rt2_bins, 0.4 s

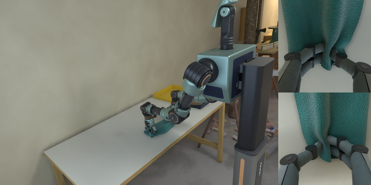R 545 -106 26, 6 26 -96, 100 -1 7, 7, tips 0 -10 144, 12 11 147, -12 16 145. L 554 117 26, 5 -17 -98, -100 -2 -5, 6, tips 0 16 144, 12 -7 146, -12 -8 145. Base. Camera -449 1044 876, 72 -60 -35, -67 -74 -10

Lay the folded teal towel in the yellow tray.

0 131 128 145 129 127 128 255 128 128 128 128 128 128 128 128 128 130 129 144 122 127 129 255 128 128 128 128 128 128 128 128 128 128 128 128
